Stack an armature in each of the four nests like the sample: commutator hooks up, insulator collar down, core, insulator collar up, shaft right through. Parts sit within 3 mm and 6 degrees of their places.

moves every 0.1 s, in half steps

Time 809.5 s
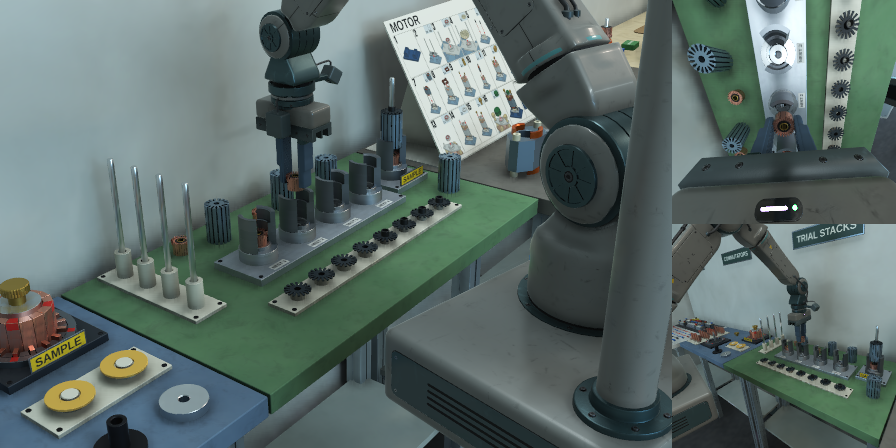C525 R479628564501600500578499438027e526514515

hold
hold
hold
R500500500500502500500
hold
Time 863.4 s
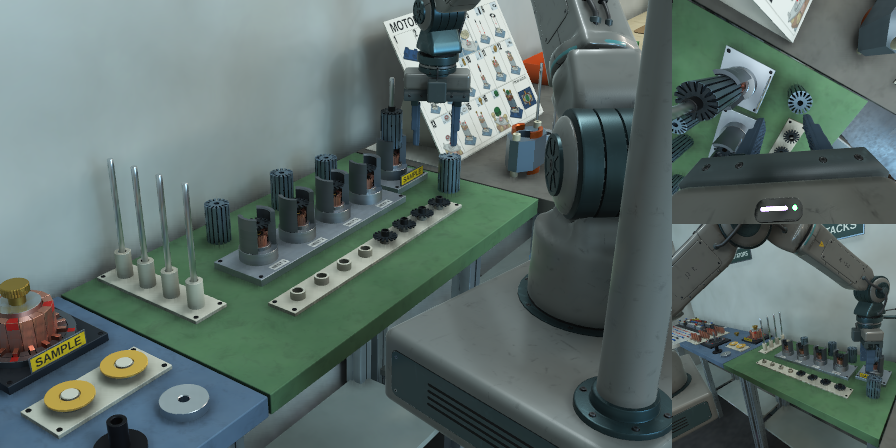C525 R541631612500600500600500490054e563529539

R539524516500484500500
R516518506
R505510502502498499500
hold
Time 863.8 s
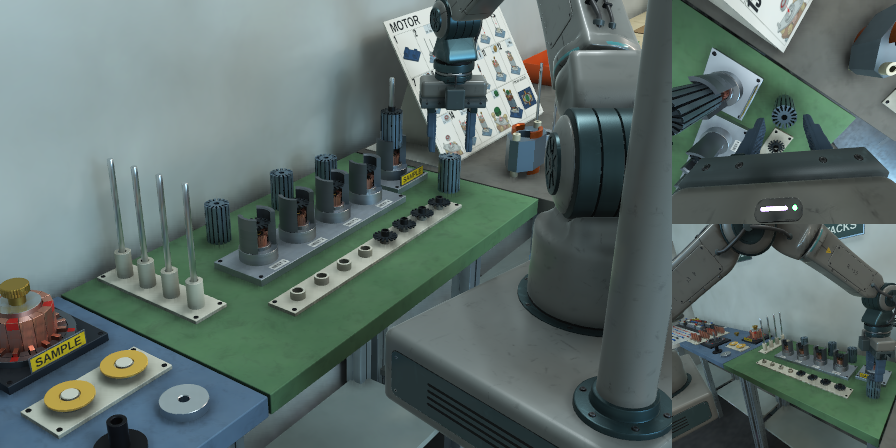C525 R546635614500600500600500498054e566532541

hold
hold
hold
R498508501
R499518503
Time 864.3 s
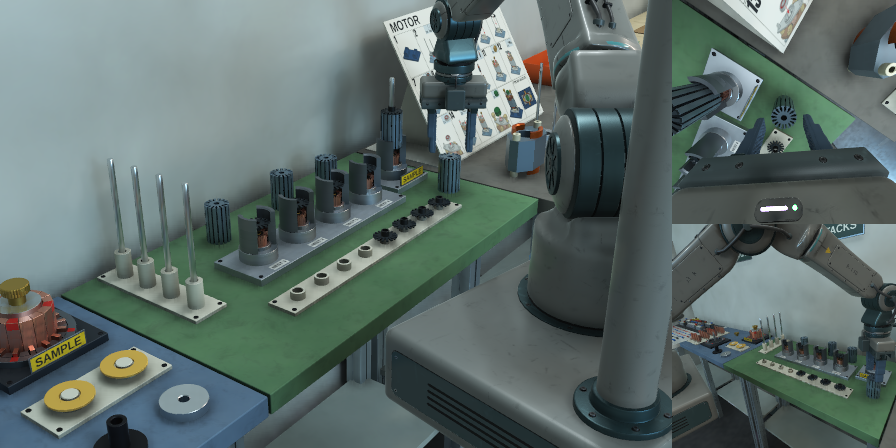C525 R546635615501600500600499498054e566532541

R501534502
R501540502
R500536500
R498524501
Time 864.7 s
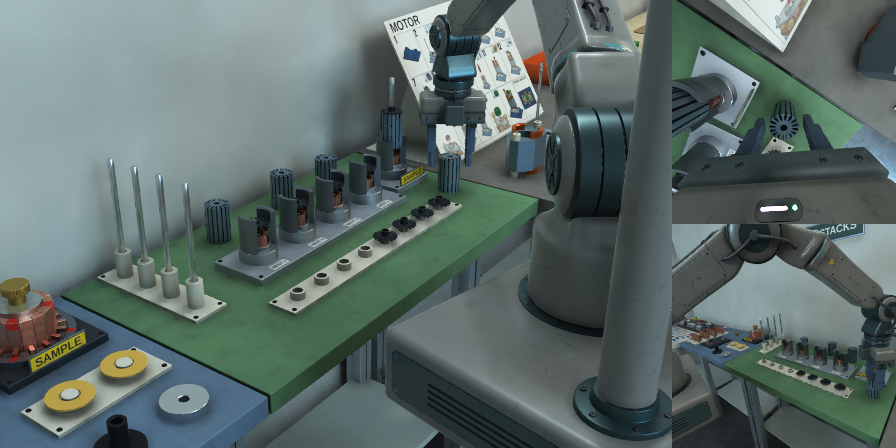C525 R546643615501600500600499498054e565536543

R500510500
R499504498
hold
R500500500
